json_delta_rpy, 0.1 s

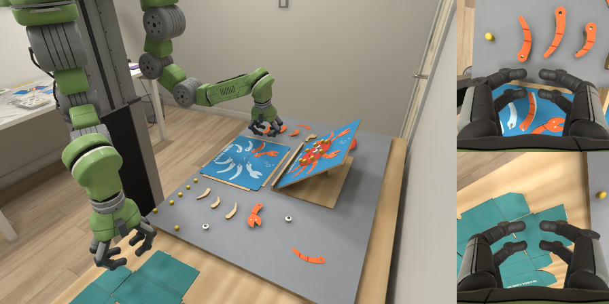R 419 -392 74, 0 0 -100, 36 93 0, 19, tips 18 -18 131, 18 18 131, -18 18 131, -18 -18 131. L 430 303 44, -5 34 -94, 99 15 0, 16, tips 18 16 130, 18 -17 131, -18 -16 131, -18 16 131. Base. Camera 845 -610 580, -47 71 -53, 85 52 -6

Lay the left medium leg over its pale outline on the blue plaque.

{"left": {"position": {"x": -7.1, "y": 21.2, "z": -0.1}, "rotation": {"roll": -0.1, "pitch": 0.0, "yaw": 4.4}}}
